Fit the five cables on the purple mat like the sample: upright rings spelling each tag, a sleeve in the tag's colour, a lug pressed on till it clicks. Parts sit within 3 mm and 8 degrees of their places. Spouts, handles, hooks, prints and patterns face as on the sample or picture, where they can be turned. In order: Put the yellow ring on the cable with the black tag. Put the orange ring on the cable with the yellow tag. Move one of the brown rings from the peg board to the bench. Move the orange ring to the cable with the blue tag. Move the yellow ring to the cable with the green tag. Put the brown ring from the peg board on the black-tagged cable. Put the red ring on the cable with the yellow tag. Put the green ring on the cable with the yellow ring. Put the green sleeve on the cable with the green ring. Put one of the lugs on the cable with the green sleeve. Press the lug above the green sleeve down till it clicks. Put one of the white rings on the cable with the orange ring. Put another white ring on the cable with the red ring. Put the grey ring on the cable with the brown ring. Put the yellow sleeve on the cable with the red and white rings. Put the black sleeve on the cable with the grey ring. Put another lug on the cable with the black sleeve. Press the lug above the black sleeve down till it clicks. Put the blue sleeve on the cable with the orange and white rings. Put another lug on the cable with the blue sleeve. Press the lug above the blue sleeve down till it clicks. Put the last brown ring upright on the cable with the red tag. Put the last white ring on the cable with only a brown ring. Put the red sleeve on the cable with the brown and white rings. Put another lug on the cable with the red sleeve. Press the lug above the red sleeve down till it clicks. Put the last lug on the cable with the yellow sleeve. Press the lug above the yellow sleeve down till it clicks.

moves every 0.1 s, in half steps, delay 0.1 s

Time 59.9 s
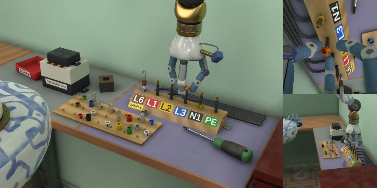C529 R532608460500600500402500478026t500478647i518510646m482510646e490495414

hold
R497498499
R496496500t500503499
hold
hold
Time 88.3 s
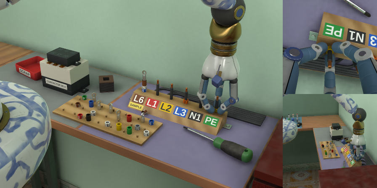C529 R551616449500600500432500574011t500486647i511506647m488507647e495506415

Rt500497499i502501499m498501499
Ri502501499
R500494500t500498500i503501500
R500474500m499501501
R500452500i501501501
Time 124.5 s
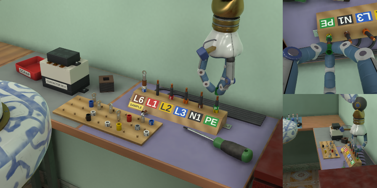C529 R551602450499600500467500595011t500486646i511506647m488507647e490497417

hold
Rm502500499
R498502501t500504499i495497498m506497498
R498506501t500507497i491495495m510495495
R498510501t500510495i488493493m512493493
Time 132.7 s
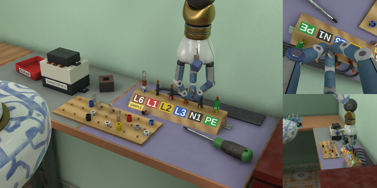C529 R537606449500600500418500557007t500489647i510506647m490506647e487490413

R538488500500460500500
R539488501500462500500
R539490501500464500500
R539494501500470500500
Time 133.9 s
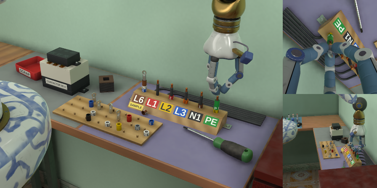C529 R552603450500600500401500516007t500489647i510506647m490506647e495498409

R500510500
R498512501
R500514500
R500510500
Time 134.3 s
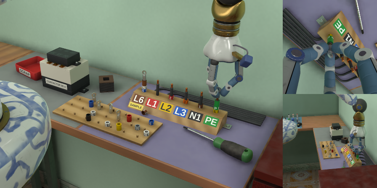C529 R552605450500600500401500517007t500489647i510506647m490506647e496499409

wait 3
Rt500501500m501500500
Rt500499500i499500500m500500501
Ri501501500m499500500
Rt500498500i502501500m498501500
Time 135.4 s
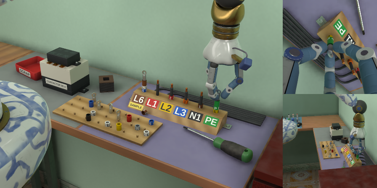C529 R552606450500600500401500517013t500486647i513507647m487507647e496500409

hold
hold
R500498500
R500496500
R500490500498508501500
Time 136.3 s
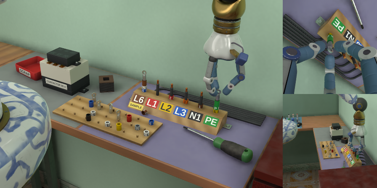C529 R552603450500600500405500532019t500483647i515509647m485509647e495499410

R500482500500538500500
R500486500500528500500e489492509
R500492500500514500500e493496507
Re498498504
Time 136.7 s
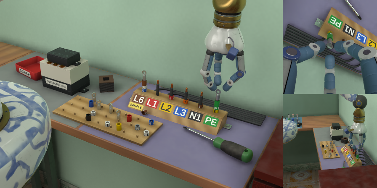C529 R552599449500600500415500553019t500483647i515509647m485509647e493496411

hold
hold
Rt500507500i495497500m505497500
hold
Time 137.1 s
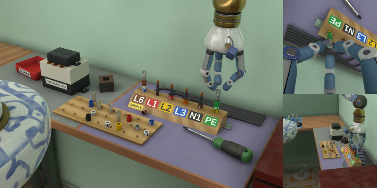C529 R551599450500600500415500553019t500483647i515509647m485509647e493496411

Ri495497500m505497500
Rt500507499i495497499m506497499
Rt500506499i495497499m505497499
Rt500506500i495497500m505497500
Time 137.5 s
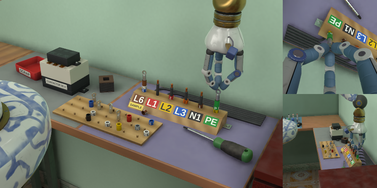C529 R551599450500600500415500553003t500492647i509505647m491505647e493496411

R500502500t500503500i496498500m505497500
R499506498t500503499i498499499m503498499
R499512498t500506497i494496496m507496496
R500516500m506496496
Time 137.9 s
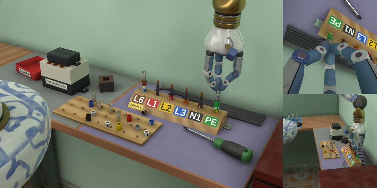C529 R551600449500600500415500553000t500493648i507505648m493504648e493496411

R500518500i494496497
R500522500t500507497i492495496m508496496
R497528499
R497532499
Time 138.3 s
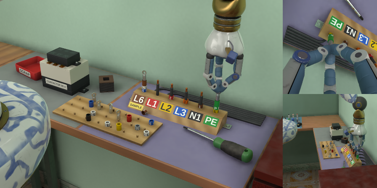C529 R552602449501600500415501553000t500497646i506503646m495503646e493497412

R497532502
R495530503499498503500
R490520504t500503499i489495494m510495494
R490508504t500504499i488494493m511495494
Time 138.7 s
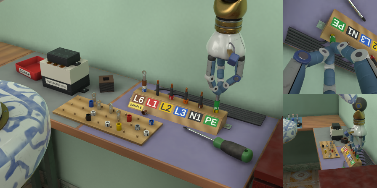C529 R553602449501600500415501553000t500500644i508503648m494503647e494498412

R490496504t500505498i487494492m513494492
R492488505t500506497i486493491
R493486504t500507496i484493491m516493490
R495490503t500506497i487495493m513495492
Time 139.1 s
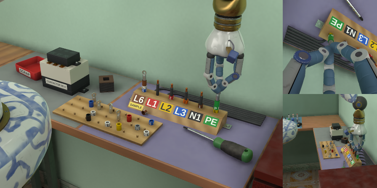C529 R552601449500600500415500553000t500499645i509503648m491503648e493497411

Rt500504498i486494492m514494492
Rt500505497i485493491m515493491
Rt500506497i484492490m517492490
Rt500504497i486493491m515493491
R500504500t500495500i494498495m507498495
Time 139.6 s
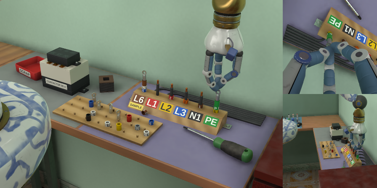C529 R551600449500600500415500553000t500500644i509504648m491504648e493496411

R500512500t500486502i503503498m498503498
R500522500t500483502i506505499m494505499
R500528500
R500528500t500492501
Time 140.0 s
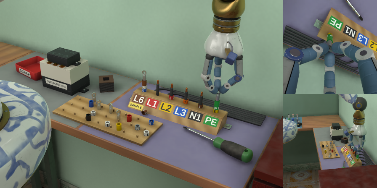C529 R551603449500600500415500553011t500486646i512507646m488507647e493498412

R500520500t500498501m498501500
hold
hold
Rt500501500
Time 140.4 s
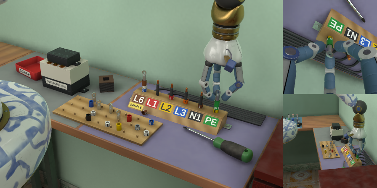C529 R551606449500600500415500553019t500482647i515509647m485508647e494500412

hold
Rt500506500i495497500m505497500
hold
Rt500506500i495497500
Rt500506500i495497500m505497500
Rt500500499i495497500m505497500
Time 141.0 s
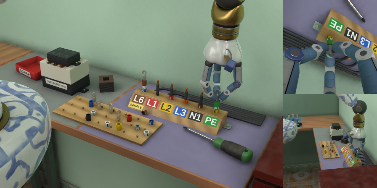C529 R551606449500600500415500553009t500488647i511506647m489506647e494500412

R500502500t500502499i498499499m503499499
R500500500i498499498m502499498
hold
R500496500
R500494500
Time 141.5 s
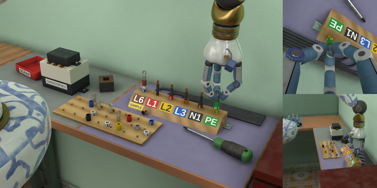C529 R551606449500600500415500553007t500488647i510506647m490506647e494500412

hold
hold
hold
R500496500t500502499i499499499m501499499
R500494500t500501500
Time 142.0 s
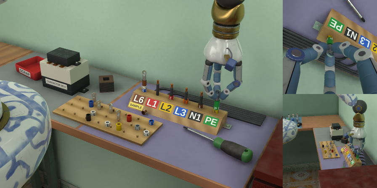C529 R551606449500600500415500553007t500488647i510506647m490506647e494500412

R500494500t500499500i501500500m499500500
R500490500t500498500i502501500m498501500
R497474499500502500500t500498499m497502500
R493458497500504500500t500497499i503502500m497502500
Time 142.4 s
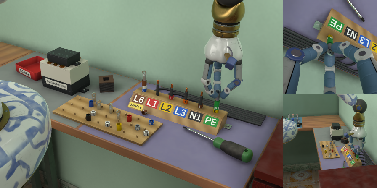C529 R552605449500600500415500553009t500487648i511506647m490505647e494499412

R476456492500510500500t500495499i504503500m495503500
R454470484500518500500t500496500m497502500
R431494477500528500500t500498500
R418516472498534501500
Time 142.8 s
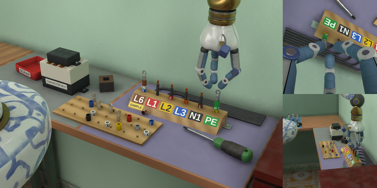C529 R547597448501600500419500559018t500482647i514508647m485508647e489491410

R414534469498536501500t500501500
R417542470499536503500
R418548472501536502500
R421550472500536500500
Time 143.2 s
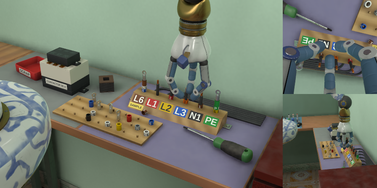C529 R530603442500600500436500577019t500482647i515509647m485508647e482483410

R422552474498536501500
R426552476498534501500
R438544478500526500500
R453534482500516500500
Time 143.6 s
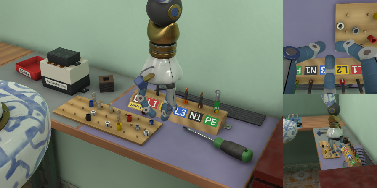C529 R514614436500600500458500591019t500483647i515509647m485508647e479482414

R475518490
R491508496
hold
hold
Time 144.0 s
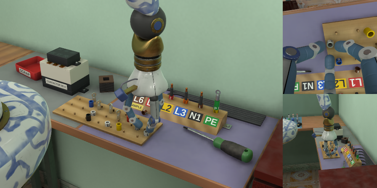C529 R507619434500600500465500594019t500483647i515509647m485508647e478483415

R498508501
R498518501500502500500
R498522501
R500518500
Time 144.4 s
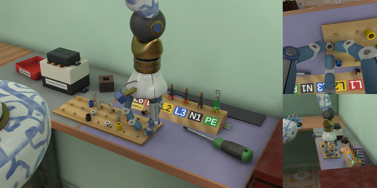C529 R507621434500600500465500594019t500483647i515509647m485508647e479484416

R500510500
hold
hold
hold
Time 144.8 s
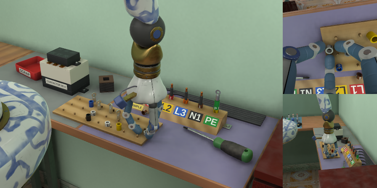C529 R507623434500600500466500594019t500483647i515509647m485508647e480486417

Rt500505500i495497500m505498500
hold
Rt500505500m505497500
Rt500505500i495497500m505497500
Rt500501499i498499499m502499499
hold
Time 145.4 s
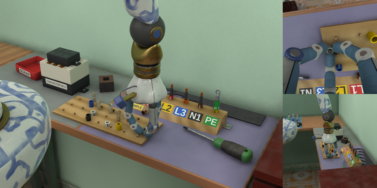C529 R507623434500600500466500594010t500488648i511507648m489507648e480486417

hold
R500498500
R500492500
R500488500
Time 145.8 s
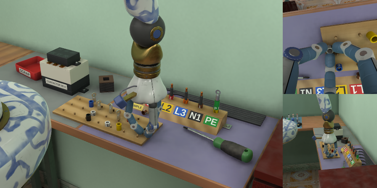C529 R507623434500600500466500594010t500487647i511507647m489507647e480486417

R506480506500498500500e488490500
R518470517500494500500e484488501
R533460533500486500500
R550452549500478500500
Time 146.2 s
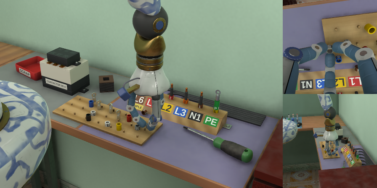C529 R509618436500600500463500593010t500487646i511507647m489507647e478484416

R560446561500472500500
R565448565500468500500
R568454566500468500500
R569458567500470500500
